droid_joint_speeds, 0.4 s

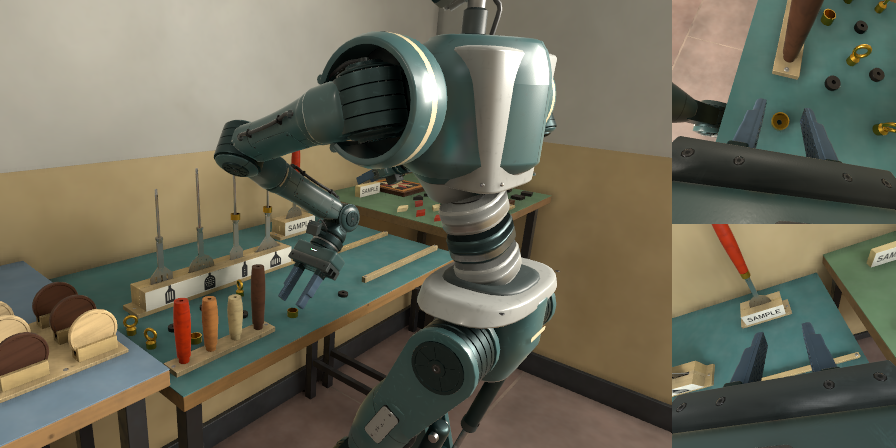R joints 32 78 -61 129 -1 -54 87, 474 -331 207, 87 -7 -50, -9 -100 0, 42. L joints 73 1 -124 91 77 -101 11, 309 115 41, 0 70 -71, 100 1 1, 42. Torso joints 425. Base. Camera -373 782 502, 62 -72 -30, -75 -66 4

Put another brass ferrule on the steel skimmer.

[0.00, 0.00, 0.00, 0.00, 0.00, 0.00, 0.00, 0.61, -0.11, -0.05, -0.05, -0.17, -0.07, 0.06, -0.05, 0.62, 0.000, 0.000, 0.000, 0.000]
